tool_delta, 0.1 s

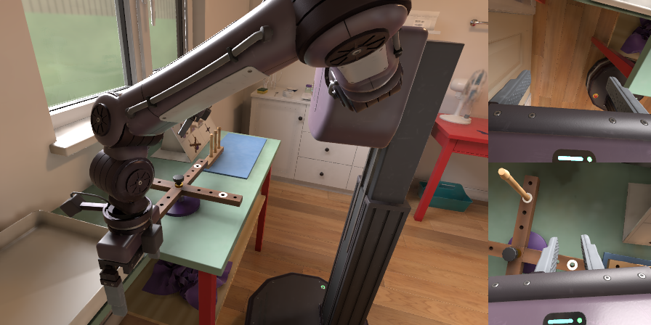R -188 358 928, -51 86 0, -1 0 100, 32. L -157 413 348, 0 100 0, 16 0 99, 110. Base. Camera 568, 3 45 89, 100 -7 0

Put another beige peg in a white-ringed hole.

R468538484497499506500 L500500500500500500500
